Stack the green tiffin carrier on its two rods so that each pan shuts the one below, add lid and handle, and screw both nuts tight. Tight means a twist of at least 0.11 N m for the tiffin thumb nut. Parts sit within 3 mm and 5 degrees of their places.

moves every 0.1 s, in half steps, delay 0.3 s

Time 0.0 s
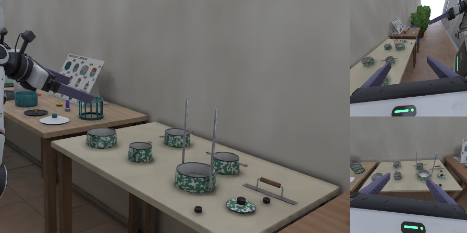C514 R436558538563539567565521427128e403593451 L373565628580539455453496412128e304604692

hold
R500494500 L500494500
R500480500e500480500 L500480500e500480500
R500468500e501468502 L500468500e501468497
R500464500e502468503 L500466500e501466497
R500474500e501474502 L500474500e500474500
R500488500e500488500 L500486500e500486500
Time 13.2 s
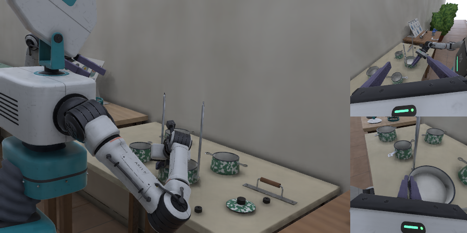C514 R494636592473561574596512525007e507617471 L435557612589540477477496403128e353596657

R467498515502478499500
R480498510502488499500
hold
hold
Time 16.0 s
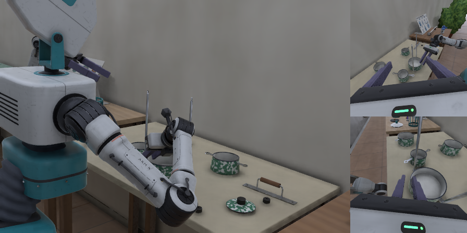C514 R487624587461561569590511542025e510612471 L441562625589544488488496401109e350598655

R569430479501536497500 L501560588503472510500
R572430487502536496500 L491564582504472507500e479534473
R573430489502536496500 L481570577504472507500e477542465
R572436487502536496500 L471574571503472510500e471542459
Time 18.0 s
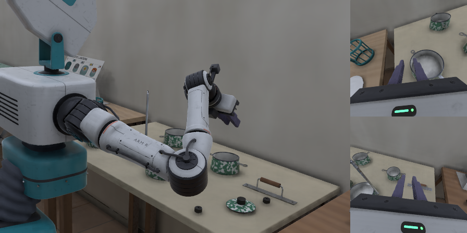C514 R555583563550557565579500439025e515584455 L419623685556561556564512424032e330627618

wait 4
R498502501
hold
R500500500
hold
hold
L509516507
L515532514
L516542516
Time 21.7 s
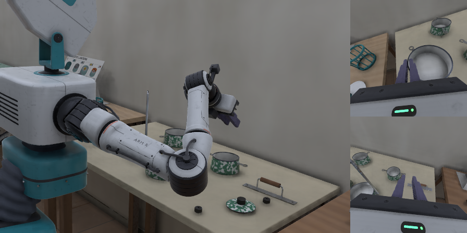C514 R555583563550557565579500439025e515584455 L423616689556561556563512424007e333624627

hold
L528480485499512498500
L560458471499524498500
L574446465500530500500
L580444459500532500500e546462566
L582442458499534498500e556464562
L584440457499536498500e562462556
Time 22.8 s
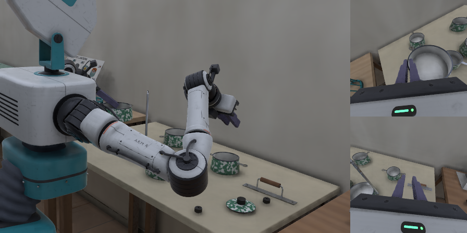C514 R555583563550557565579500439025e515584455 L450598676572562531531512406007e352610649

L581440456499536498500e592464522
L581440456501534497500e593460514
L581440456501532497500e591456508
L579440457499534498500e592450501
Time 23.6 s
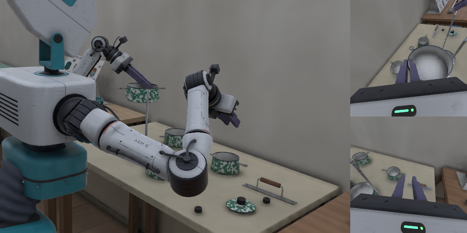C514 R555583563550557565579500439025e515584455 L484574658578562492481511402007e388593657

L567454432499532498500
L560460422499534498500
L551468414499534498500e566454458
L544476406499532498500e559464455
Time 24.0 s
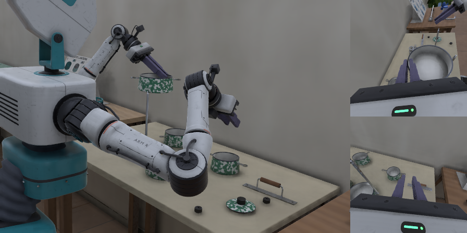C514 R555583563550557565579500439025e515584455 L501562647574561472457511411007e406579654

L535486400500532500500e551472453
L524498400500532500500
L515526409500530500500
L511550428499528498500
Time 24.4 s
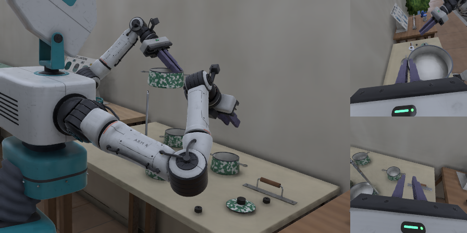C514 R555583563550557565579500439025e515583455 L513555628564561453435511425007e420568645

L507560456497518499500
L502552480
L499530494
hold
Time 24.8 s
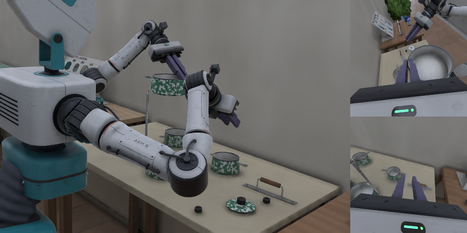C514 R555583563550557565579500439025e515584455 L517562607551561439418512444007e428572637

hold
hold
hold
hold
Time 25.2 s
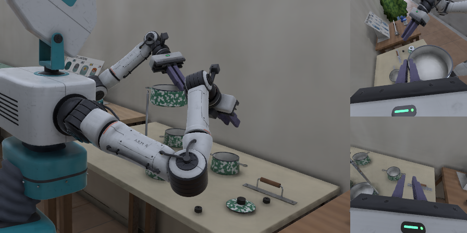C514 R555583563550557565579500439025e515584455 L517567605550560438418511445007e428575637

hold
L500504500
L500510500501500502500
L500518500
L499522498
L498524501
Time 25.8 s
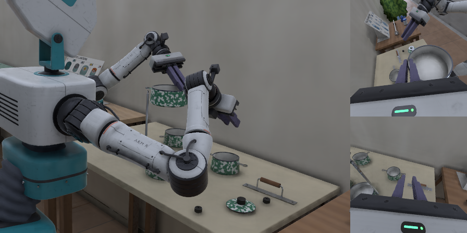C514 R555583563550557565579500439025e515584455 L518568605550561438418511445007e427576637

L498528501
L499544498
L500560500
L500576500e486556497
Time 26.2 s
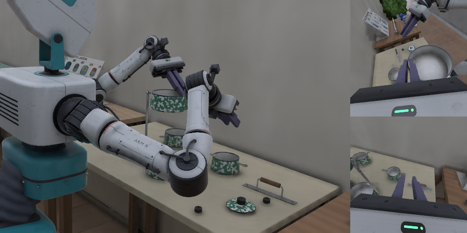C514 R555583563550557565579500439025e515584455 L517573605550561439418512445007e427579638

L498586501e481564492
L500590500
L500590500
L500590500
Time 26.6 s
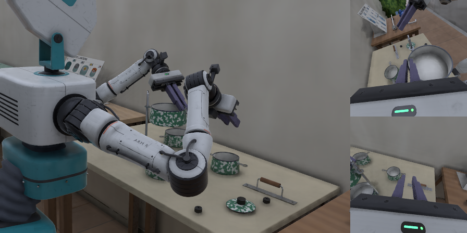C514 R555583563550557565579500439025e515584455 L517588605550561439418512445007e424589638

L498590501
L498582501
L499568498
L500546500
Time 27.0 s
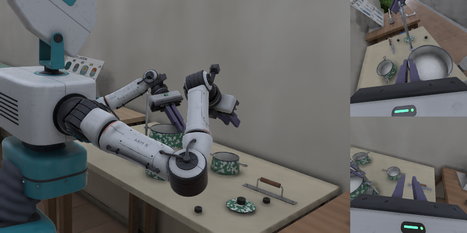C514 R555583563550557565579500439025e515584455 L518608605550561438417512445007e419601636

L498528501
L498512501
hold
hold
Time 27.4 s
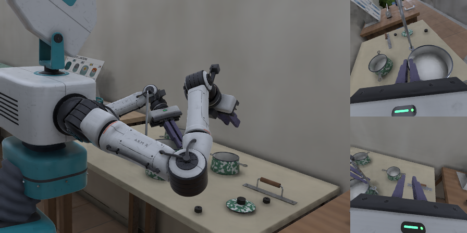C514 R555583563550557565579500439025e515584455 L517621605550561438417511445007e415608635

L500500500500500500517
hold
hold
hold
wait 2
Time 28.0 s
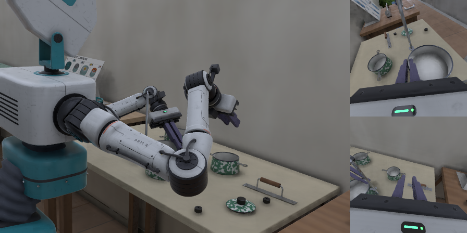C514 R555583563550557565579500439025e515584455 L517622605550561439417512445019e415609635

L499484503e505498497
L498456508
L492442530
L485450565
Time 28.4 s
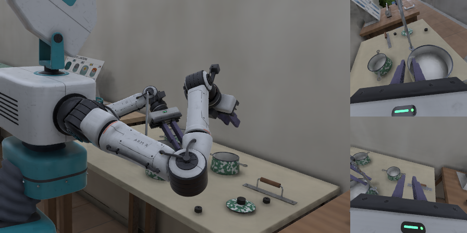C514 R555583563550557565579500439025e515584455 L517621606550561438417511445024e415609635

L483468587500492500508
L485482595499478498500
L489492598498468497500
L494500599498466497500
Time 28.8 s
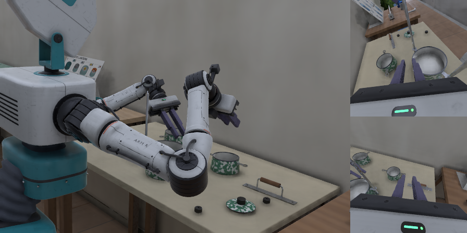C514 R555583563550557565579500439025e515584455 L515611615550561439418512444024e416603638

L500508600498466497500e466514513
L502514601498464497500e470516509
L502518601498464497500
L502518601500464496500
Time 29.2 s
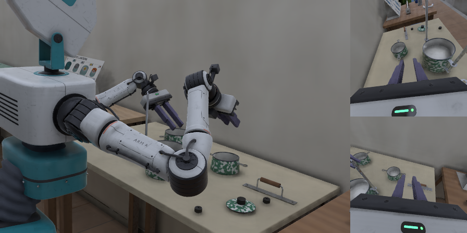C514 R555583563550557565579500439025e515584455 L513610640566559454436512424032e406604645

L504520600501464497500
L502520601499464498500
L501520599498464497500
L500520600500464496500
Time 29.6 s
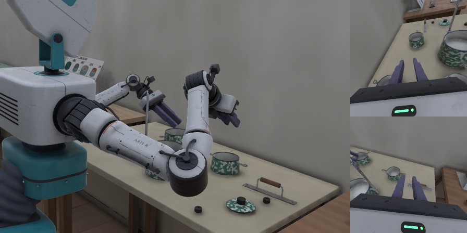C514 R555583563550557565579500439025e515584455 L513614663578557473459513410032e400606647

L501520602500464496500
L502520601498464497500
L500518593499466498500e508496498
L500514582501470497500e511498496
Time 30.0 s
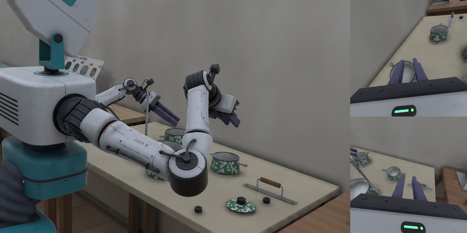C514 R555583563550557565579500439025e515584455 L513618682583555492482512402032e398606648

L501510556501480497500
L501504525502490499500
hold
hold
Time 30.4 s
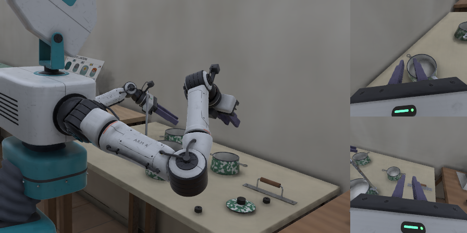C514 R555583563550557565579500439025e515584455 L513622702584553511505511401032e400605648

hold
hold
hold
hold
L508516502
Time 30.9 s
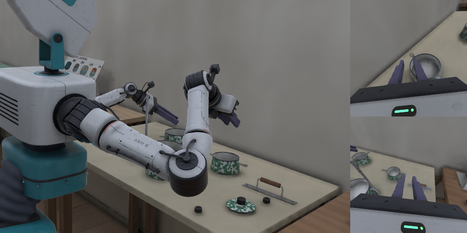C514 R555583563550557565579500439025e515584455 L513622703584553513508512401032e400605648

L518532503
L522542501
L517544501
L511538503
L507530500
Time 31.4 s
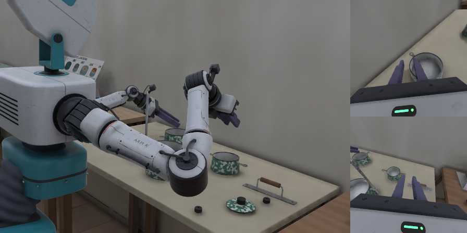C514 R555583563550557565579500439025e515584455 L516628704584553513508512401032e403604647

L503516501
hold
L500500500
L500500500498500501468
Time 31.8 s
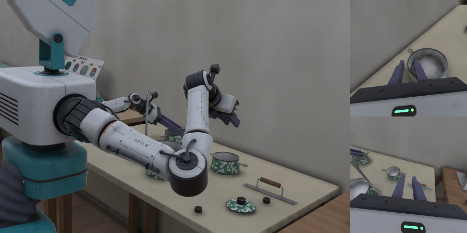C514 R555583563550557565579500439025e515584455 L518635704584553513508512401032e405605645

hold
hold
hold
hold
hold
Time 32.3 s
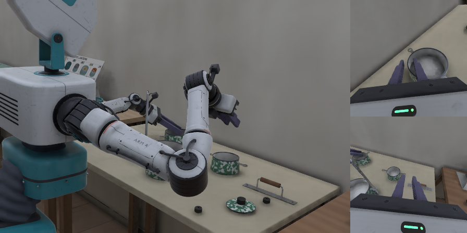C514 R555583563550557565579500439025e515584455 L518635704584553513508511401029e405604645

L500498500
L500482500
L500464500
L500442500
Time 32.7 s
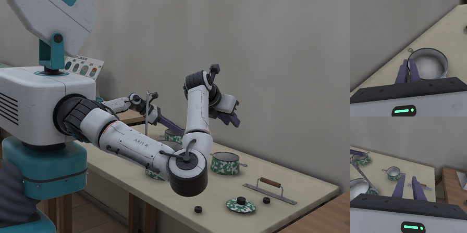C514 R555583563550557565579500439025e515584455 L518635704584553513508511401009e405604645

L500432500
L500434500
L500442500
L500466500
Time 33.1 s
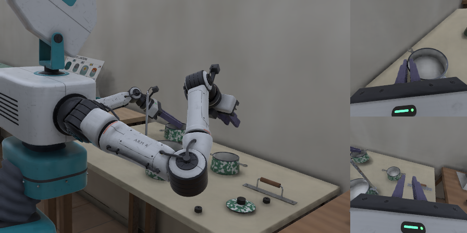C514 R555583563550557565579500439025e515584455 L518624704584553513508511401009e405601647

hold
L500500500499500498500
hold
hold
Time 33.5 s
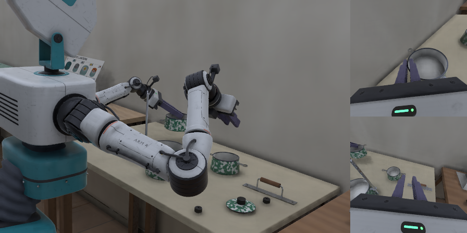C514 R555583563550557565579500439025e515584455 L518616704584553513508511401009e405598649

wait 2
L499480468500510500500
L500456434500522500500
L501442416500528500500e500498500
L501438408500530500500e506496499
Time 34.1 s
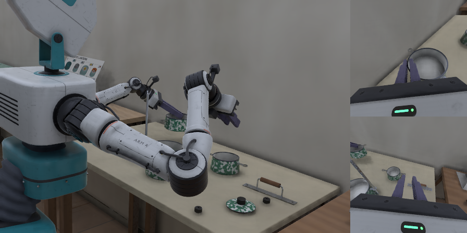C514 R555583563550557565579500439025e515584455 L518616704584553513508511401009e405598649

L501438404498532501500
L499434405498534501500
L499434405500534500500
L499434405500532500500
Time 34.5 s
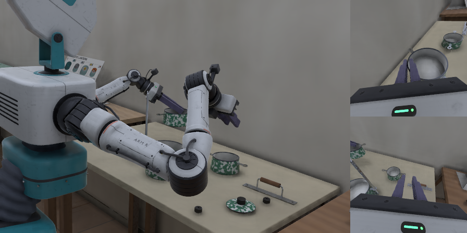C514 R555583563550557565579500439025e515584455 L518605687585553497489512401009e404598649

L499434405499532498500
L498436403498532501500
L496438404498532501500
L496438404500532500500
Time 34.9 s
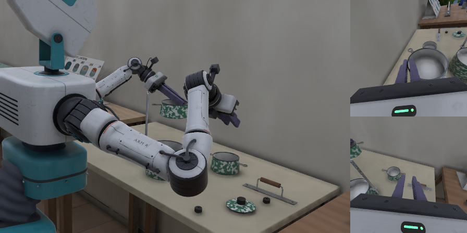C514 R555583563550557565579500439025e515584455 L518591667581553477466512407009e407593649

L496442404500532500500
L495446403498532501500e538470475
L496452400498532501500
L497458397499530498500
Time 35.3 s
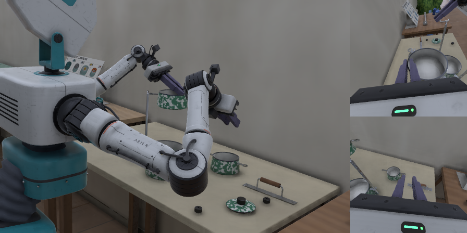C514 R555583563550557565579500439025e515584455 L518577645573553458444512418009e414586648

L496472395500528500500
L493486399500526500500
L496504419498516501500
L499518444498506501500
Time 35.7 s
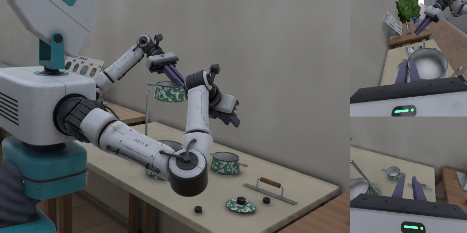C514 R555583563550557565579500439025e515584455 L517566620559553440424512436009e424578641

L500514472
hold
hold
hold
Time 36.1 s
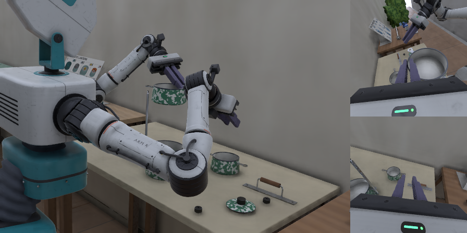C514 R555583563550557565579500439025e515584455 L516567604553553434418511444009e426582638

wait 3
L500502500
L502508499
L500516500
L500520500
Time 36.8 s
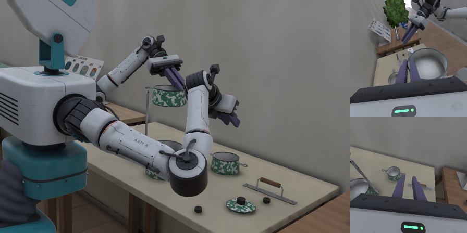C514 R555583563550557565579500439025e515584455 L516567604553553434418511444009e426582638

L500522500
L500526500
L498538501
L498554501e490542495
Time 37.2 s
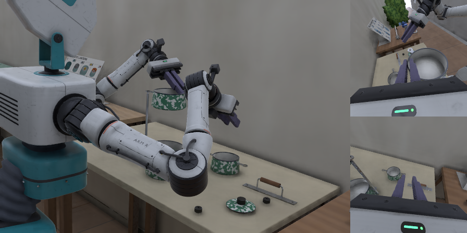C514 R555583563550557565579500439025e515584455 L517572604553553434418511444009e425585638

L500570500
L499582498
L500588500
L500586500
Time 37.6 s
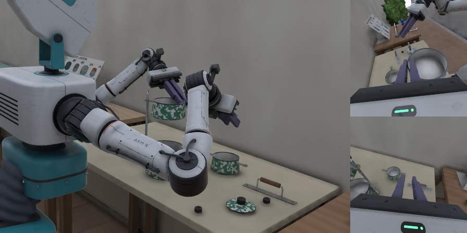C514 R555583563550557565579500439025e515584455 L516583604553553434418511444009e423594637

L500576500
L498562501
L498544501e491526489
L500526500
